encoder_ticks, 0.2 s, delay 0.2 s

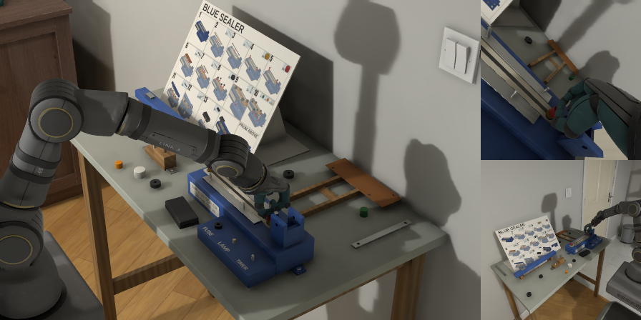R joints 20 17 -4 102 32 31 -48, 528 -144 77, 1 0 -100, 100 2 1, 0, tips 14 34 89, 17 42 90, 6 36 62. Torso joints 419. Base. Camera -208 -1176 1018, 45 71 -54, 84 -54 0
2279,2239,2003,3205,2418,2400,1497,0,14,34,89,17,42,90,6,36,62,419,0,0,2048

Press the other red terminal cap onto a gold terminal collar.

2271,2229,1996,3199,2398,2418,1517,0,15,36,91,16,41,91,6,36,61,418,0,0,2048
